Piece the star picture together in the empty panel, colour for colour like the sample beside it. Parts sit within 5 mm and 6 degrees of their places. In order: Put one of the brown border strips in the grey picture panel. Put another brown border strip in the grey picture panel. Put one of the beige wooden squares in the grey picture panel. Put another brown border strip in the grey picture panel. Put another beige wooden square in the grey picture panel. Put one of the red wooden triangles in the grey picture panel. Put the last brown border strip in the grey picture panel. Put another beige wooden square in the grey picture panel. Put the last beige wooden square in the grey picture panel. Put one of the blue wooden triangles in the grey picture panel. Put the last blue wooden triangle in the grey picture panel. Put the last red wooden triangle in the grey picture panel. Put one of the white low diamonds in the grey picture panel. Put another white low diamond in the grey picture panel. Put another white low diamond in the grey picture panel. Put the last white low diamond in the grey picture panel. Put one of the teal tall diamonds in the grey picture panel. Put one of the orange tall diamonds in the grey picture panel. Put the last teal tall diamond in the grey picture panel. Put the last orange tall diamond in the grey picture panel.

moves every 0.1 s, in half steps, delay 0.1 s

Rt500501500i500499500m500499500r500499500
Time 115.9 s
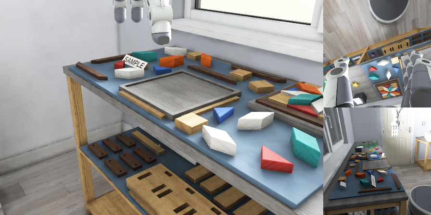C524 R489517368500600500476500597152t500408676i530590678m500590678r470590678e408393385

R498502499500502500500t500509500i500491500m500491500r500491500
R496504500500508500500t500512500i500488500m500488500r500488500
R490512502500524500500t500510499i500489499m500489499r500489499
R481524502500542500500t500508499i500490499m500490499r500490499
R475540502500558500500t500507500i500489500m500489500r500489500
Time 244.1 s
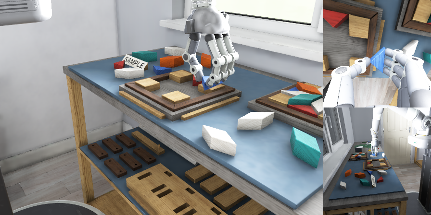C524 R525565446510599490567485427036t500469675i530528678m500528678r470529677e458432498

R476516543497510497500
R488512520497506500500
R496508508
R500506506
hold
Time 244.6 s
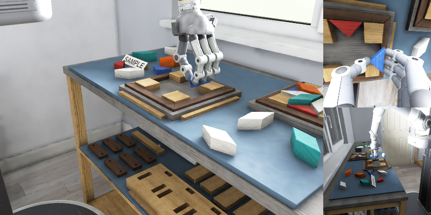C524 R519569456512598484559480422036t500469675i530528678m500528678r470529677e449436508

hold
hold
hold
R500508500
R501516502
R501522502500502500500
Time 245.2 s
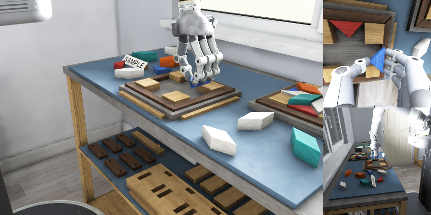C524 R519570456512598484559481422036t500469675i530528678m500528678r470529677e450437508

R500524500
R500522500
R500520500
R500518497
R500514497
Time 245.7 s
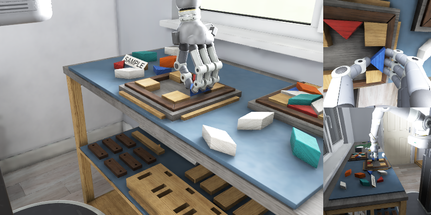C524 R520576457511598484559481421036t500469675i530528678m500528678r470529677e453441509

R502510499
R502508499
R502506499
hold
hold
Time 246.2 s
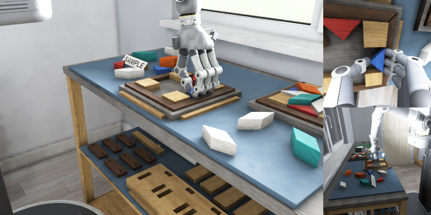C524 R520579456511598484559481421036t500469675i530528678m500528678r470529677e454442508

R500500500
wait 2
R502500499t500507498i500496499m500496499r500496499
Rt500501500i500500501m500499500r500499500
R500500497t500498500i500502500m500502500r500502500
R502500496t500498500i500503500m500503500r500503500
Rt500497500i500504500m500504500r500504500
Rt500497500i500505500m500504500
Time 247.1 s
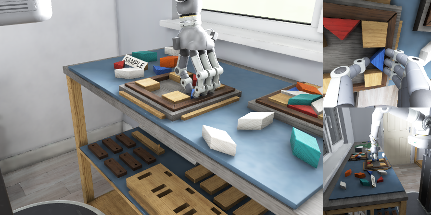C524 R520579456511598484559481421041t500467676i530530678m500531678r470531678e455442508

Rr500502500
Rm500502500
R500498500t500498500i500502500m500502500r500502500
R500488500t500498500m500502500r500502500
R498476501500498500500t500498500r500502500
R495456509500492500500e474470503
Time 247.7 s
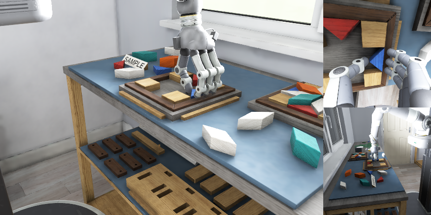C524 R520577456512598484559481421049t500463676i530535678m500535678r470535678e454441508

R491442523500482500500e463452500
R479448546501460502500e457438489
R470464567503442503500e458434481
R465476579502430506500e461436475
R463482586502424506500e467442473
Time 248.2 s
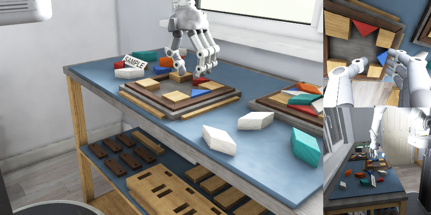C524 R516566465515598489579482441050t500462676i530536678m500536678r470536678e445428506

R462488589502422506500
R462492589501422504500
R462496589500422506500
R462500589500424506500
R462506589500424506500
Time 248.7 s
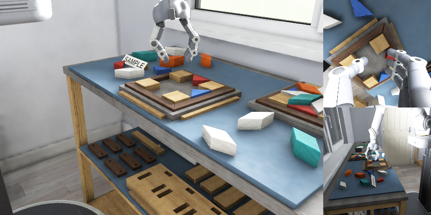C524 R506563490514599501598486511050t500462676i530536678m500536678r470536678e438415499

R465510589500424506500e496500501
R466512586500426506500
R468514580498432504500
R475514563497446503500
R480514545498462501500
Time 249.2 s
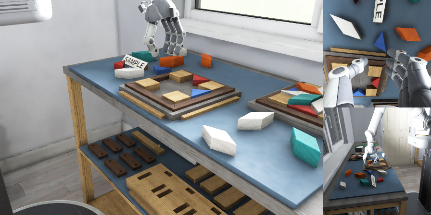C524 R495566515506600506564492576050t500462676i530536678m500536678r470536678e436416501

R488510526500478503500
R495504512501490502500
hold
R500500500500500500500
R500500500
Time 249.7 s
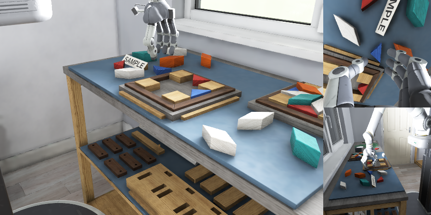C524 R493568521504600506552492585050t500462676i530536678m500536678r470536678e437417501

hold
hold
hold
R500506500
R500514500500498500500
R500528500
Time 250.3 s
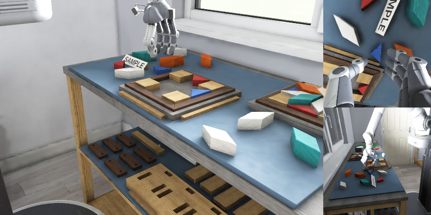C524 R493569521504600506552493585050t500462676i530536678m500536678r470536678e437418502

R500540500
R502546499
R501544502
R500536500
R499526498e514518507
